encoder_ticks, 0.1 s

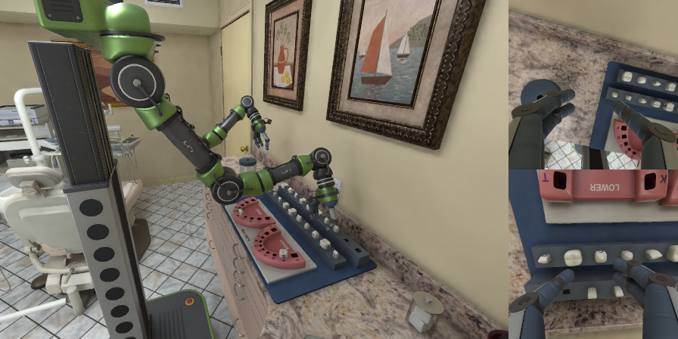R joints 4 28 78 -36 -98 -106, 633 -318 123, 0 7 -100, -7 100 7, 55, tips 0 -37 145, 12 36 147, -12 36 146. L joints 9 27 103 45 -108 107, 634 223 267, 26 0 -97, 13 -99 4, 52, tips 0 35 145, 12 -34 147, -12 -34 147. Torso joints 721. Base. Camera 108 -921 634, 35 86 -37, 93 -38 1
2098,2362,2937,1639,937,842,55,0,-37,145,12,36,147,-12,36,146,2146,2350,3223,2562,816,3266,52,0,35,145,12,-34,147,-12,-34,147,721,0,0,2048

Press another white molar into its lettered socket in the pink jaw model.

2138,2363,2901,1647,989,831,55,0,-37,145,12,36,147,-12,36,146,2146,2350,3222,2563,816,3266,52,0,36,145,12,-34,146,-12,-34,146,721,0,0,2048
